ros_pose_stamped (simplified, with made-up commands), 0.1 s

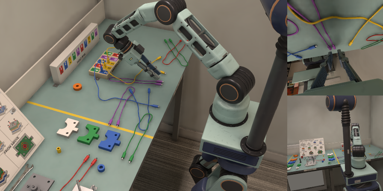R 401 -193 983, -70 -13 -70, 18 -98 0, 22. Base. Camera 25 926 1928, 27 -68 -68, -93 -36 0
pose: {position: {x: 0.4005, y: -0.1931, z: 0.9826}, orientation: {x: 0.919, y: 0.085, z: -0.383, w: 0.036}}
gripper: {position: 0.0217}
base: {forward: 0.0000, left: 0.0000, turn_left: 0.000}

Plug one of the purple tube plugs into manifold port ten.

pose: {position: {x: 0.3975, y: -0.1937, z: 0.9821}, orientation: {x: 0.919, y: 0.087, z: -0.383, w: 0.037}}
